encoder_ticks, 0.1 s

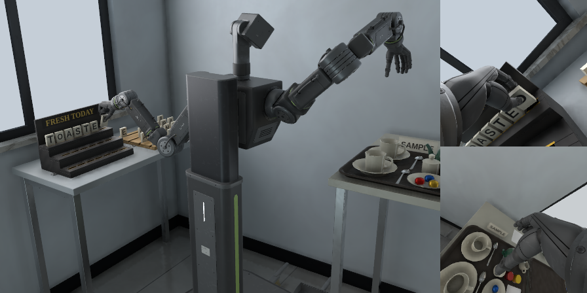R joints 33 131 -11 104 129 -69 3, 359 -438 420, 0 0 -100, 100 0 0, 81, tips 13 -10 103, 18 89 104, 3 90 105, -11 90 102, -24 88 86. L joints -15 27 112 106 8 -71 -8, -97 754 150, -18 45 -88, 10 -88 -47, 6, tips 13 -29 104, 20 -47 105, 6 -47 105, -8 -36 47, -18 -35 42. Torso joints 677. Base. Camera -1222 -1163 713, 67 67 -32, 70 -71 -3
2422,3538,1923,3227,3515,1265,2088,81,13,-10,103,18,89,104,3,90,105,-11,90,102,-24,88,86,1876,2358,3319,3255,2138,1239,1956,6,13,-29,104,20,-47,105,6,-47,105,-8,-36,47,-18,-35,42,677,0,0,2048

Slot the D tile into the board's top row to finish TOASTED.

2422,3538,1923,3227,3515,1265,2088,81,13,-10,103,18,89,104,3,90,105,-11,90,102,-24,88,86,1873,2355,3324,3253,2141,1242,1952,0,15,-44,98,19,-41,103,5,-40,102,-8,-36,47,-18,-36,42,677,0,0,2048
